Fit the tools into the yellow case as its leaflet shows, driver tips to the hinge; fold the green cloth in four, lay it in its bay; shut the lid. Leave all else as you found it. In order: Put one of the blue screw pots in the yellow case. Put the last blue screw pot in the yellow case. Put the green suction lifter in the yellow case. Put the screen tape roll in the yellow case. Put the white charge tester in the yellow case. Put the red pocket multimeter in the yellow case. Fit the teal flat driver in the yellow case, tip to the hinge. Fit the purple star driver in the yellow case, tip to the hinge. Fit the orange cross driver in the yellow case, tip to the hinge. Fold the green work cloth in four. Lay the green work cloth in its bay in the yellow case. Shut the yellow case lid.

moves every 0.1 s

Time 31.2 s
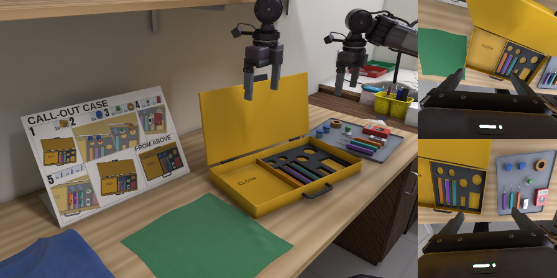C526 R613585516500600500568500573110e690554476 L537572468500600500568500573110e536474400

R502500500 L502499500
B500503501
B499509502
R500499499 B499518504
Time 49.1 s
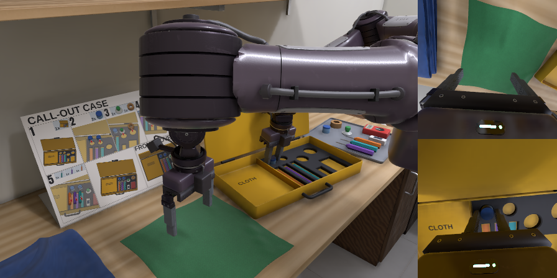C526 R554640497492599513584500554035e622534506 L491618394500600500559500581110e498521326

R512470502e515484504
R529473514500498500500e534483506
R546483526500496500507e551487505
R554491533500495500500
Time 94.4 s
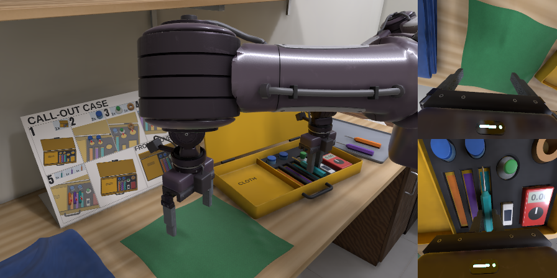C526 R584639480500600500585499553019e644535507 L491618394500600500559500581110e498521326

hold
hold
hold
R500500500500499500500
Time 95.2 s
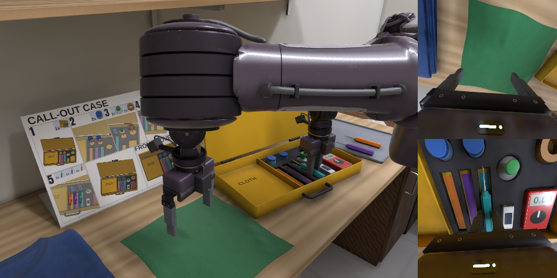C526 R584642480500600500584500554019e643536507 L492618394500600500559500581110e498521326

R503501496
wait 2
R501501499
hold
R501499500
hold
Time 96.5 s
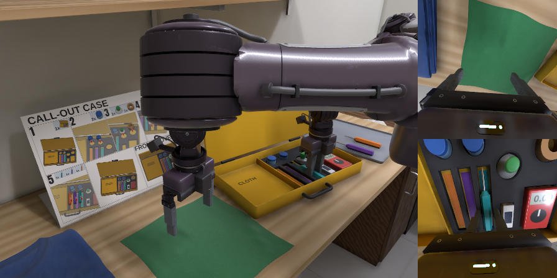C526 R585642479500600500584500554029e644536507 L492618394500600500559500581110e498521326

R501498499
R503487500
R506472503
R521471515500497500500
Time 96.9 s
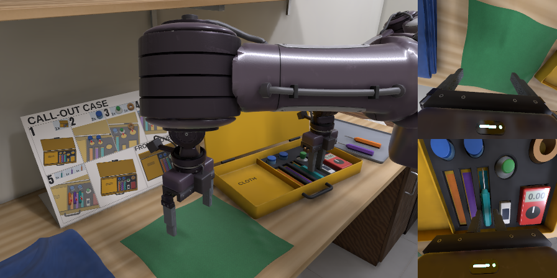C526 R586636480500600500584500554025e647534507 L491618394500600500559500581110e498521326

R539478528500495500503 L501499499
R549485536500494500500
R551488538500493500500
R551490537500493500500
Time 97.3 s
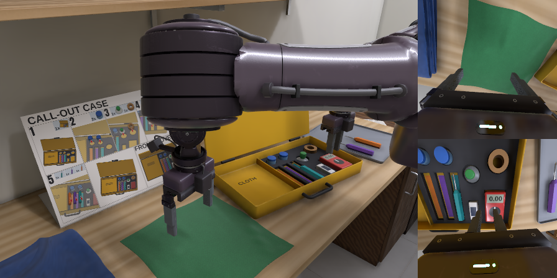C526 R605628495499600500579500562028e673529499 L492618394500600500559500581110e498521326

R550492537500493499500
R550495537500492499500
R550497537501492500500e529498475
R548500536501493500500e521500480 Le499503501
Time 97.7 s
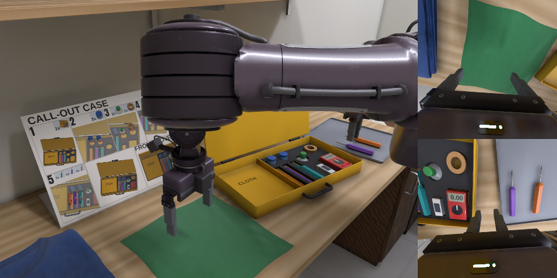C526 R625626510500600500572500569028e690526487 L491618394500600500559500581110e498521326

R544504532500495499500e512500487
R528512521500497500500
R511520507
R502515500
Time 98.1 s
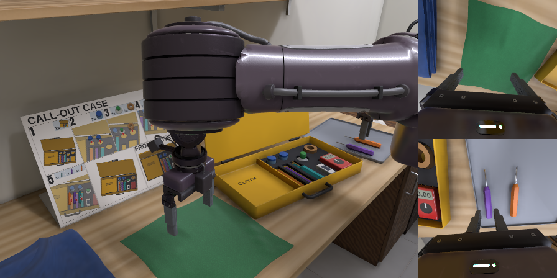C526 R640631522499600499567501574028e693526484 L492618394500600500559500581110e498522326

R500505499501500499500
hold
hold
hold
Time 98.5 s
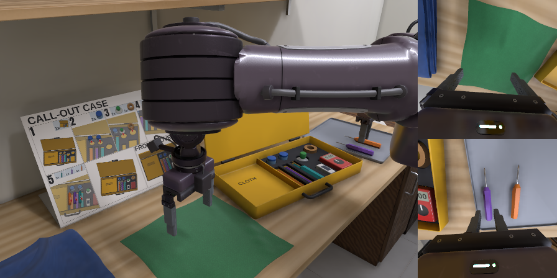C526 R640633522500600500567500574028e692526484 L492618394500600500559500581110e498522326

hold
R500510501
R500522502
R500525501
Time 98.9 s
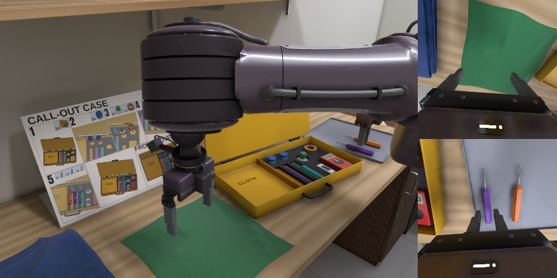C526 R640636523500600500567500574028e690526487 L492618394500600500559500581110e498522326

R500521500
R501511499
hold
hold
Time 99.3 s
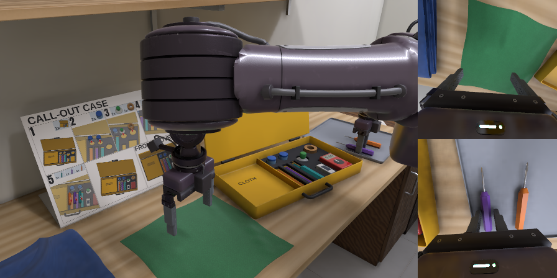C526 R640644523500600500567500574028e687527489 L492618394500600500559500581110e498522326

R500499499500501500487
hold
hold
hold
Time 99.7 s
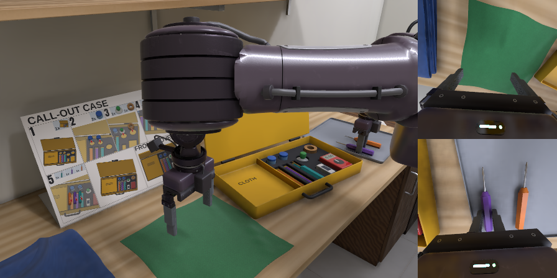C526 R640644523500600500568500573020e687527489 L492618394500600500559500581110e498521326

hold
hold
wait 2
R498482497
R493466494
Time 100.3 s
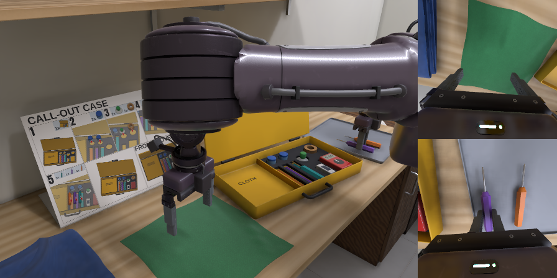C526 R640639523500600500568500573019e688527488 L492618395500600500559500581110e498522326

R478466482500502500500
R462474469500504500500
R452481464500505500500
R450487462500506500500
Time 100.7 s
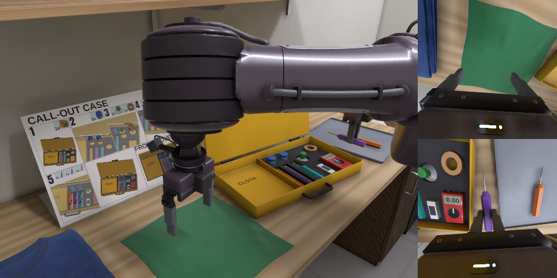C526 R625629512500600500572500570019e687526489 L492618394500600500559500581110e498522326

R450492461500506500500
R451495461500506500500
R450498460499507500500
R450501460499507501500e444503526
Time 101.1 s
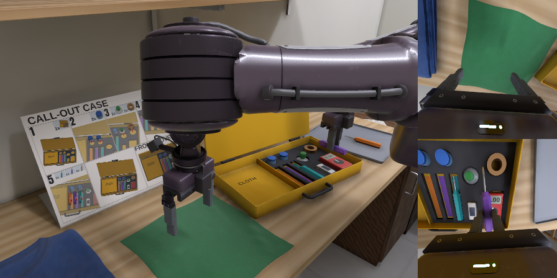C526 R600627492500600500579500561019e670529500 L492618394500600500559500581110e498521326

R450504461500506501500
R452507464500506500500
R459516467500505500500
R468522474500504501500
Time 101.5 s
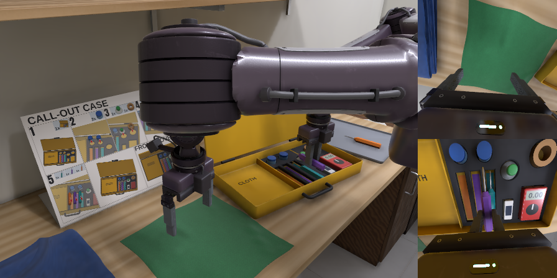C526 R580633477501600500584499555019e642532507 L491618394500600500559500581110e498522326

R483523486
R496519496
R502511500
hold
